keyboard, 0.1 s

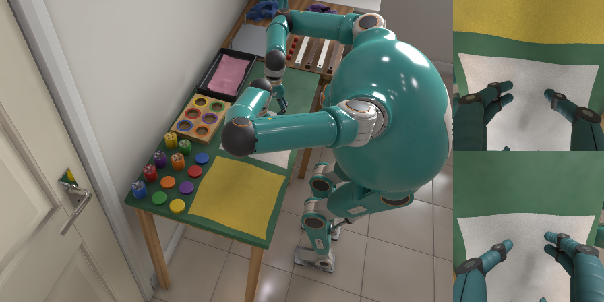R 174 973 1025, 2 100 -1, 95 -2 -32, 50, tips 0 -34 146, 12 33 147, -12 33 147. L 115 974 879, 2 100 0, -94 2 33, 50, tips 0 34 145, 12 -33 147, -12 -33 147. Base. Camera 1009, 1 76 65, 100 -1 0

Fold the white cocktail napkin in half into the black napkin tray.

R> f4 L> f4
